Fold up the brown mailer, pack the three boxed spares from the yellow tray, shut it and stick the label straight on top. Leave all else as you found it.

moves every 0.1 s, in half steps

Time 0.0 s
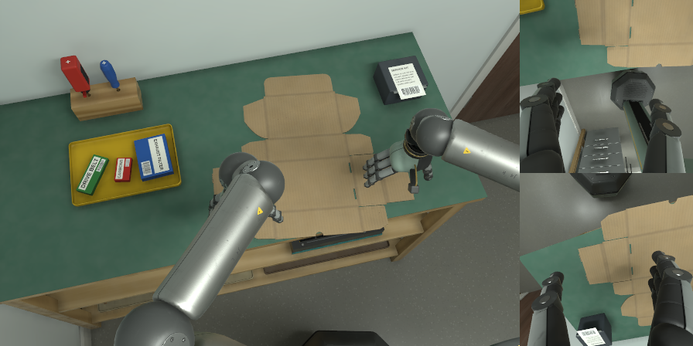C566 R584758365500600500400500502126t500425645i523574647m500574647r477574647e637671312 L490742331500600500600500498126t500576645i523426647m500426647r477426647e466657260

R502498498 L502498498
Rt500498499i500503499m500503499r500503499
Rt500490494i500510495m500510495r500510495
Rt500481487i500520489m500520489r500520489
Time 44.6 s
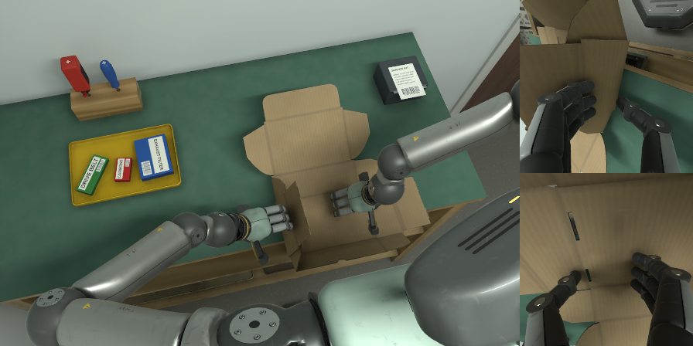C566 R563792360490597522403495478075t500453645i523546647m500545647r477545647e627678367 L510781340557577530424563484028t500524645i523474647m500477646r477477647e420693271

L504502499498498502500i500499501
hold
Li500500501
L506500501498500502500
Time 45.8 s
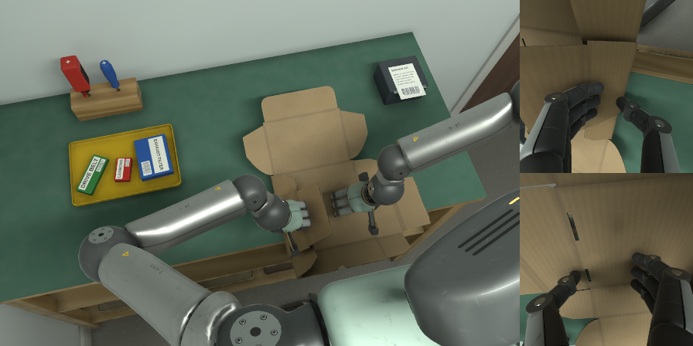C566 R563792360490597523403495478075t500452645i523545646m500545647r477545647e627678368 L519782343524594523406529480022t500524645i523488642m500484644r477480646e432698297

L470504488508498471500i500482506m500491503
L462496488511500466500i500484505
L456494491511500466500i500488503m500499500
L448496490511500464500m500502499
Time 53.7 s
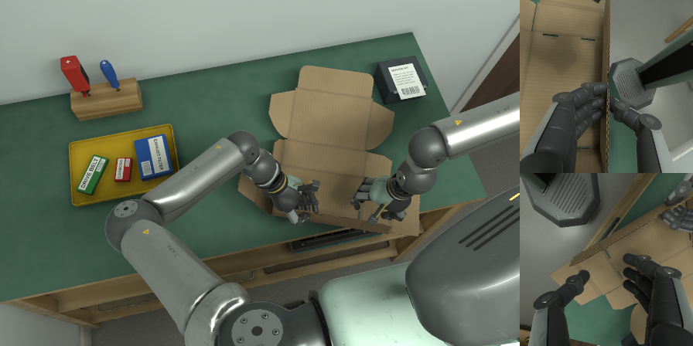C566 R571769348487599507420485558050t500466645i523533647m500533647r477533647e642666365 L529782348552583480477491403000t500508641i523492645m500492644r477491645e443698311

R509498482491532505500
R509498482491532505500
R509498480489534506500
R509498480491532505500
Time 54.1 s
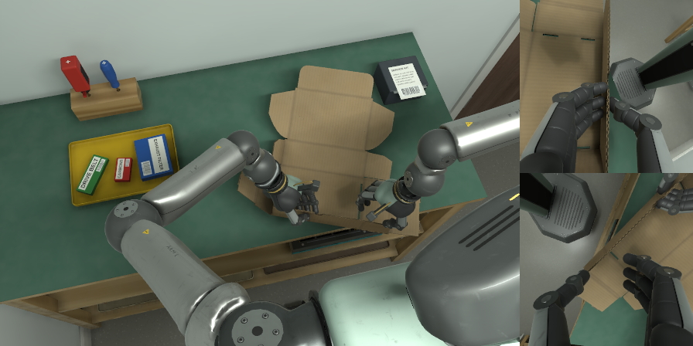C566 R573769345484599503438487578050t500466645i523533647m500533647r477533647e648668363 L529782348552583480477491403000t500508641i523492645m500492644r477491645e443699311

R504498489494518503500
R501498496
hold
R500500498
hold
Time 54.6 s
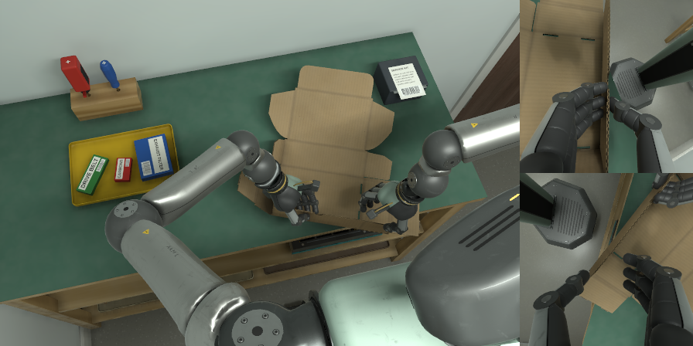C566 R573769343483599502445489583050t500466645i523533647m500533647r477533647e650669362 L529782348552583480477491403000t500508641i523492645m500492644r477491645e443699311

hold
hold
R502500498
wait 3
R500526500500504502500
R500550500500506502500 Lt500482490m500507498
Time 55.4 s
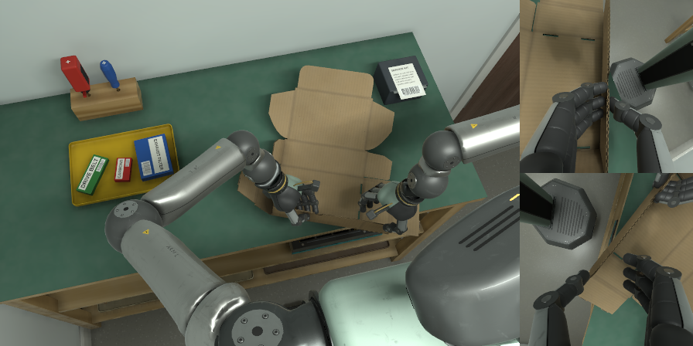C566 R573771343482598502446488583050t500466645i523533647m500533647r477533647e650671362 L529782348552583480477491403000t500508641i523492645m500492644r477491645e443699311

R502560500500506500500e491536497
R502556500502502500500e492530499
R498532502504486499500
R497508507506472499500
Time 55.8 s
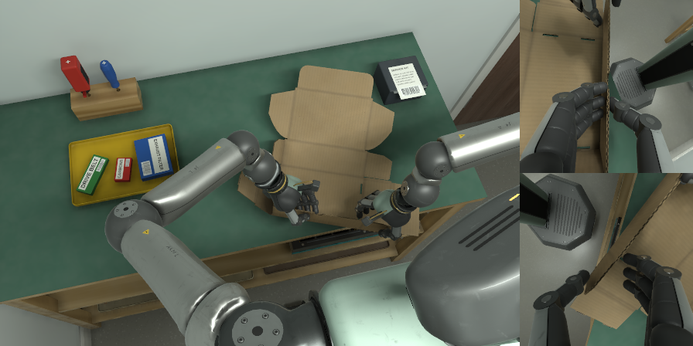C566 R574782344483598503444488582050t500466645i523533647m500533647r477533647e649677362 L529782348552583480477491403000t500508641i523492645m500492645r477491645e443699311

R495498509506464501500
R495498509506462501500
R496496511506464499500
R496496511506464499500
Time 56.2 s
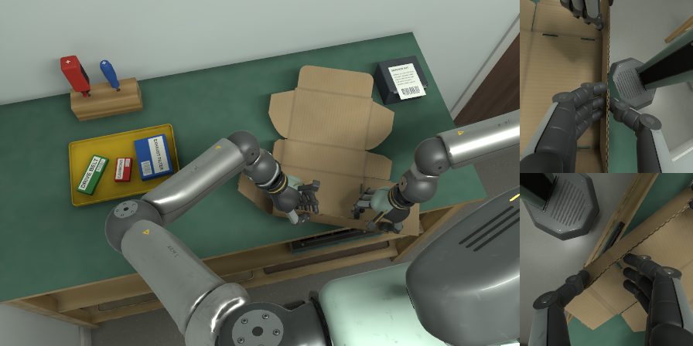C566 R572782346482598502424485563050t500465645i523533647m500533647r477533647e648676362 L529782348552583480477491403000t500507641i523492645m500492645r477491645e443699311

R496496511508464499500e491484507
R496496511508464499500
R494496511508464499500
R494496511506464499500
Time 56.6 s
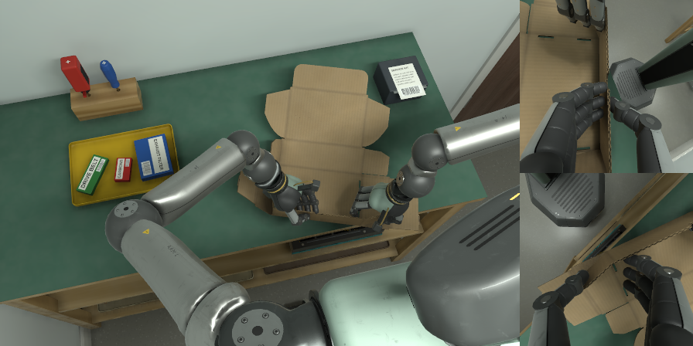C566 R571782349483598503410483540051t500464645i523533647m500533647r477533647e646674363 L529782348552583480477491403000t500508642i523492645m500491645r477491645e443698311

R492496511506462499500
R489496510506464499500
R487496510508464501500t500502500
R486496512506468501500e483488507 Lt500481489i500509497m500508497r500509497
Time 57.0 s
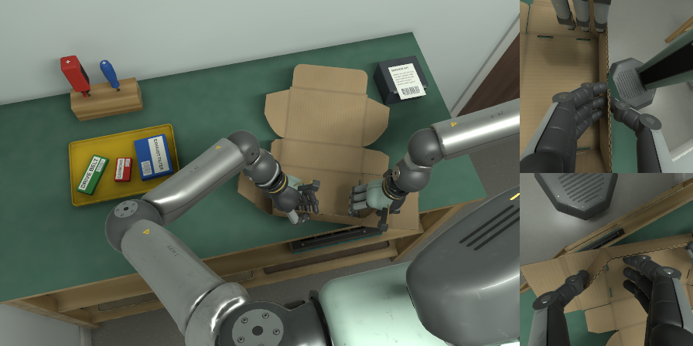C566 R569781352482598503402482512051t500465645i523532647m500533647r477533647e644672364 L529782348552583480477491403000t500508642i523492645m500491645r477491645e443698311

R482494515505482503500
R477490520501498508500
R475488522498514512500
R475490524496526515500
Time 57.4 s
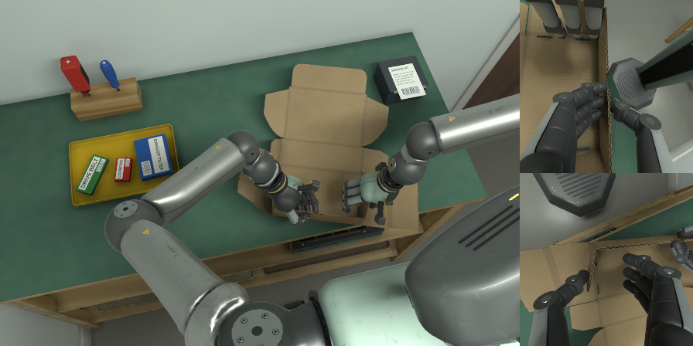C566 R564780356477597503403477509050t500465645i523533647m500533647r477533647e644671364 L529782348552583481477492403000t500508642i523492645m500491645r477491645e443699311

R475492520495532517500
R472492516493532517500
R474494512490532516500t500502500
R475496506490532516500
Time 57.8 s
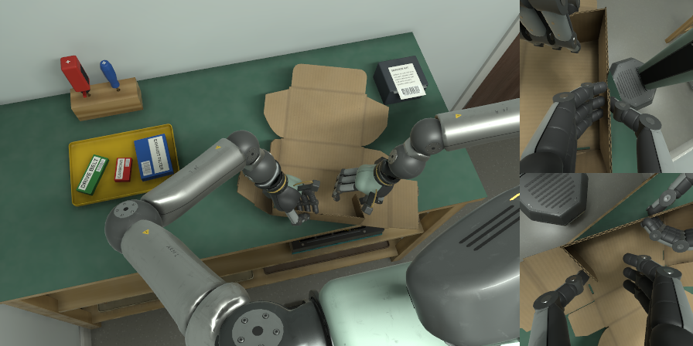C566 R559778360467594504410468530050t500465645i523533647m500533647r477533647e648674362 L529782348552583481477491403000t500508642i523492645m500491645r477491645e443699311

R476498502490532516500e513516492
R478498499488532516500e511514492
R479500495486532514500
R482500489486532514500
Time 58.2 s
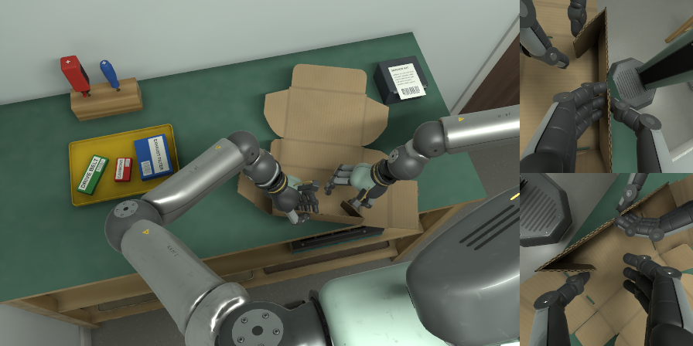C566 R553778361457590505427462556049t500466645i523533647m500533647r477533647e651678360 L529782348552583481477491403000t500508642i523492645m500491645r477491645e443698311

R484500486486530514500
R488502486486530514500t500499500i500501500m500501500r500501500
R504500501486528516500t500497500i500503500m500502500r500502500
R525498518487526520500
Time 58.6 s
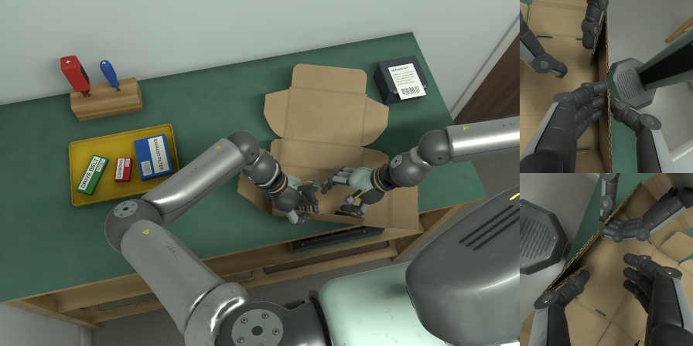C566 R551778359449586507446462575050t500466645i523534647m500534647r477534647e656683357 L529782348552583480477491403000t500508642i523492645m500491645r477491645e443698311

R536498525485524521500t500497500i500502500m500502500r500502500
R540500524483524521500t500497500m500501500r500501500
R540500522483524523500t500494500i500504500m500504500r500504500
R539500516485524522500t500493500m500504500r500504500e549500460
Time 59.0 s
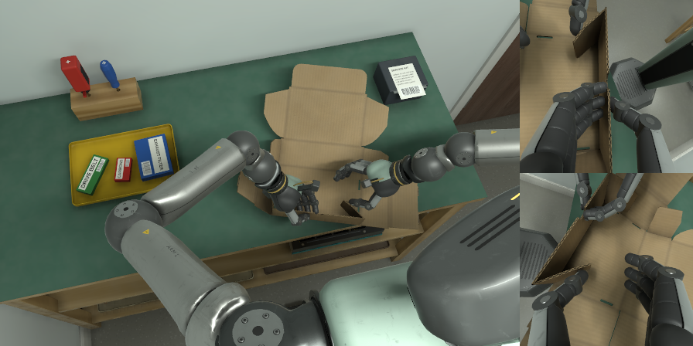C566 R559778365437577507467465588055t500463645i523536647m500536647r477536647e669684347 L529782348552583480477491403000t500508642i523492645m500491645r477491645e443698311

R542502512483522521500t500496500
R542502508483520521500t500499500i500501500
R541504506481520523500t500497500i500504500m500504500r500504500
R541506502481520523500t500496500i500504500m500505500r500505500
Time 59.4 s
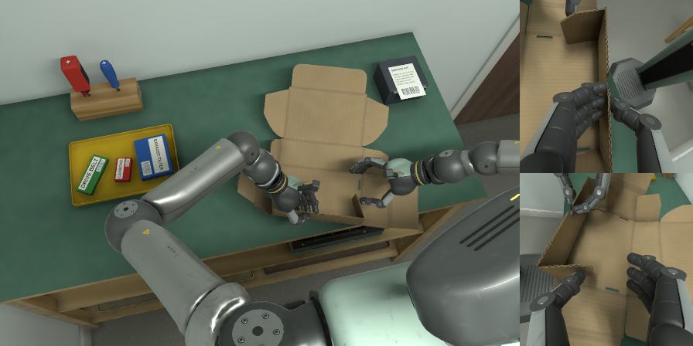C566 R568779367426567509488474596063t500459645i523539647m500539647r477539647e678685338 L529782348552583480477491403000t500508642i523492645m500491645r477491645e443698311

R540506496481520521500m500504500r500504500
R540508494479520521500t500499500i500501500m500501500r500501500
R535506493481518521500t500497500i500504500m500503500r500503500
R531504493483520521500t500497500
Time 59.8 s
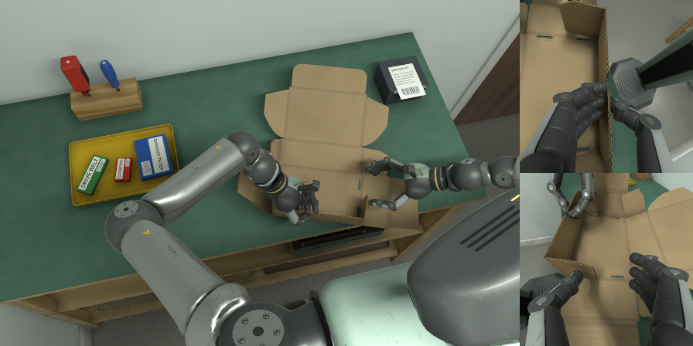C566 R577780366418556511505488599069t500456645i523543647m500543647r477543647e683686331 L529782348552583481477491403000t500508642i523492645m500491645r477491645e443698311

R529500493485524521500i500503500
R529498493485526519500
R528494496487528518500
R524492496488528516500
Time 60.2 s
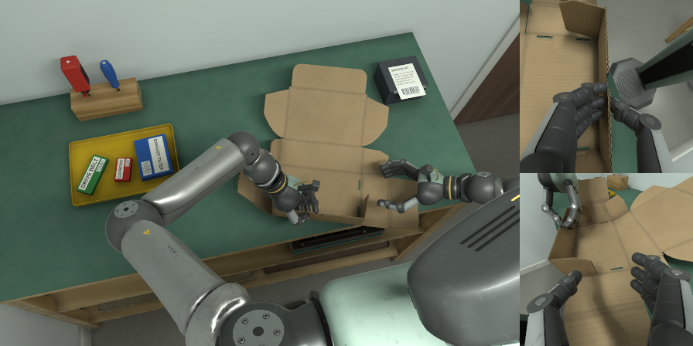C566 R583780366414547520523500597073t500454645i523545647m500545647r477545647e687687325 L529782348552583480477491403000t500508642i523492645m500491645r477491645e443698311

R524492496488528516500
R524492496489530518500
R524492496489530518500e504506487
R524492496488530516500
